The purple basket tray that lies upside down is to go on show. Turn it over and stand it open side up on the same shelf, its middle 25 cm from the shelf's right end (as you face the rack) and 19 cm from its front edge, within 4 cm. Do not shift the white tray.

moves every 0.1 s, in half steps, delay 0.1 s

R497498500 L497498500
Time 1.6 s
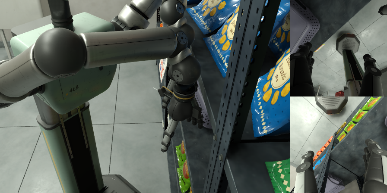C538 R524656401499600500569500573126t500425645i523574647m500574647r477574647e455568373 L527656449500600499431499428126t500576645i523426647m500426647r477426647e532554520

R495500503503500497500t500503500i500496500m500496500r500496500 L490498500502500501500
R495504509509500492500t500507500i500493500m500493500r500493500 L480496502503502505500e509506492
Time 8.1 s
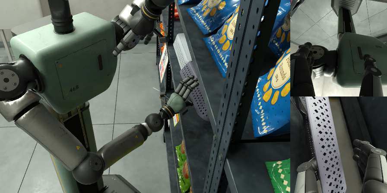C538 R549675484577468555474405481065t500462646i523545647m500545647r477545647e450679385 L484612464454584530442497419126t500576645i523426647m500426647r477426647e532557527

R473486470504510495500t500499500i500499500m500499500r500499500
R473486470503510497500i500495500m500495500r500495500e485504480
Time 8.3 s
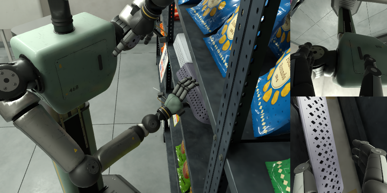C538 R546673481579466552471406481069t500456645i523543647m500543647r477543647e447680383 L484612464454584530442497419126t500576645i523426647m500426647r477426647e532557527

R474488468501510498500t500499500i500495500m500495500r500495500
R474488468500510497500i500495500m500495500r500495500
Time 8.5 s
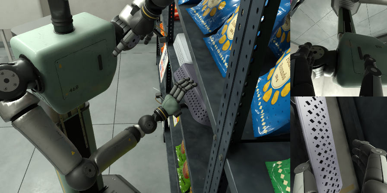C538 R544672477580464548470407481068t500457645i523542647m500542647r477542647e446681381 L484612464454584530442497419126t500576645i523426647m500426647r477426647e532557527

R471490469500512497500i500495500m500495500r500495500
R471490469501512498500t500503500i500499500m500499500r500499500
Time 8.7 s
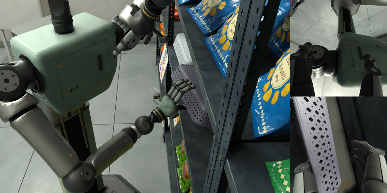C538 R541671473582464545468407483065t500456645i523539647m500539647r477539647e443681378 L484612464454584530442497419126t500576645i523426647m500426647r477426647e532557527

R471492469501510498500t500512499i500496499m500496499r500496499
R473492470501510498500t500516498i500495499m500495499r500495499e482502485
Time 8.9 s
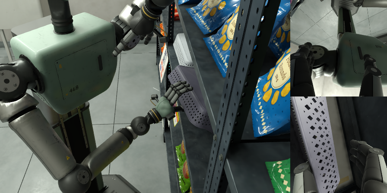C538 R538670470583463541467407484063t500456645i523537647m500537647r477537647e441682377 L484612464454584530442497419126t500576645i523426647m500426647r477426647e532557527

R475492471501510498500t500521496i500491499m500491499r500491499
R478492474500508500500t500515497
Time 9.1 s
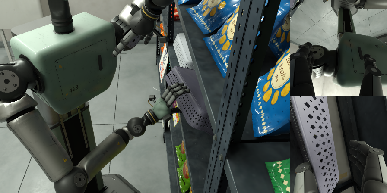C538 R536669466585463538466407485053t500464644i523535646m500535646r477535646e438683375 L484612464454584530442497419126t500576645i523426647m500426647r477426647e532557527

R481494479500508500500t500511497
R486494483t500504500
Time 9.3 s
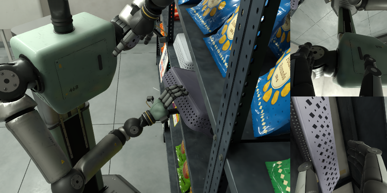C538 R534669463586463535466407486037t500475642i523530646m500530646r477530646e436683373 L484612464454584530442497419126t500576645i523426647m500426647r477426647e532557527

R487494487500504500500t500503500
R489496491498504499500t500504499i500498499m500498499r500498499
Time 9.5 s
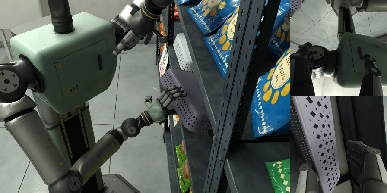C538 R532668461587463533465407486033t500478642i523528646m500528646r477528646e435684373 L484612464454584530442497419126t500576645i523426647m500426647r477426647e532557527

Rt500515495i500486497m500486497r500486497
Rt500515495i500486498m500486498r500486498
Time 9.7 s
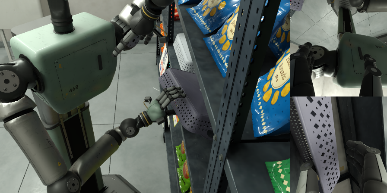C538 R531668460587463532465407487031t500478642i523528645m500528645r477528645e434684372 L484612464454584530442497419126t500576645i523426647m500426647r477426647e532557527

Rt500514495i500488498m500488498r500488498
Rt500506500i500494500m500494500r500494500
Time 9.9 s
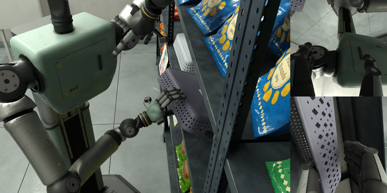C538 R531668460587463532465407488014t500487639i523518644m500518644r477518644e434684372 L484612464454584530442497419126t500576645i523426647m500426647r477426647e532557527

Rt500506499i500495500m500495500r500495500
Rt500505499i500496500m500496500r500496500
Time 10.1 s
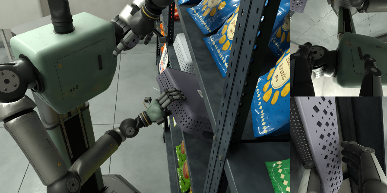C538 R531668460587463532465407488004t500492638i523514643m500514643r477514643e434684372 L484612464454584530442497419126t500576645i523426647m500426647r477426647e532557527

Rt500508498i500493499m500493499r500493499
Rt500508497i500492498m500492498r500493498
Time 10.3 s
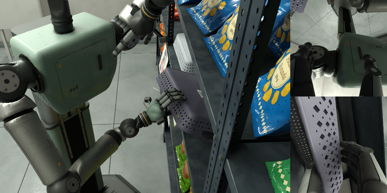C538 R531668460587463532465407487001t500493638i523512644m500512644r477511644e434684372 L484612464454584530442497419126t500576645i523426647m500426647r477426647e532557527

Rt500509497i500492498m500492498r500493498
R498494496503500497500t500510496i500491498m500492498r500493498
R496486492505498491500
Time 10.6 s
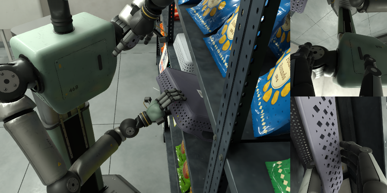C538 R531668460587462532465407487000t500494639i523511644m500510644r477510644e434684372 L484612464454584530442497419126t500576645i523426647m500426647r477426647e532557527

R494476485506496484500t500511495i500491497m500491497r500492498
R492468478507496479500t500512494
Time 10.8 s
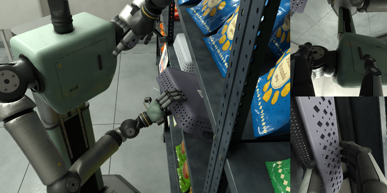C538 R531667459586459532462409485000t500493640i523510645m500510645r477510644e434684372 L484612464454584530442497419126t500576645i523426647m500426647r477426647e532557527

R492460472510494475500t500513494r500490497e508492494
R493454471513494469500e511494499
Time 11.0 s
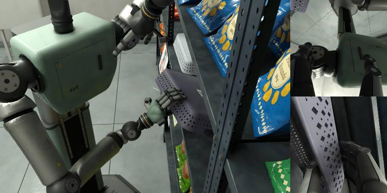C538 R531664457582453532456412483000t500493640i523509645m500510645r477511646e433684371 L484612464454584530442497419126t500576645i523426647m500426647r477426647e532557527

R492454472513494469500i500493497m500489495r500487494e511498506
R491458477513494472500i500495498m500488495r500485492
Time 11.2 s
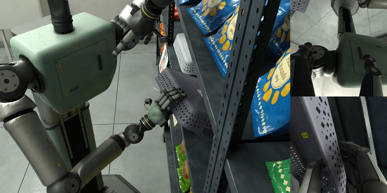C538 R530659454576443532447418478000t500494640i523507644m500511646r477513647e435683371 L484612464454584530442497419126t500576645i523426647m500426647r477426647e532557527

R491462480512494473500
R494470482509496479500i500495499m500489495r500483492
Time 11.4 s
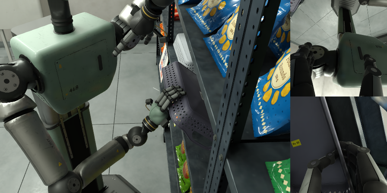C538 R529654451568434531440425473000t500495640i523506644m500510646r477513647e435683372 L484612464454584530442497419126t500576645i523426647m500426647r477426647e532557527

R495476488508496484500
R495482491507498488500
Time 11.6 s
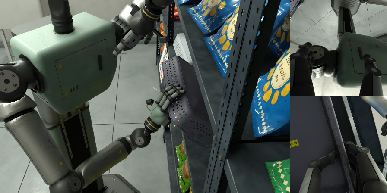C538 R529651449563428530435431469000t500495640i523507645m500510646r477512647e436683373 L484612464454584530442497419126t500576645i523426647m500426647r477426647e532557527

R495488493505498491500
hold
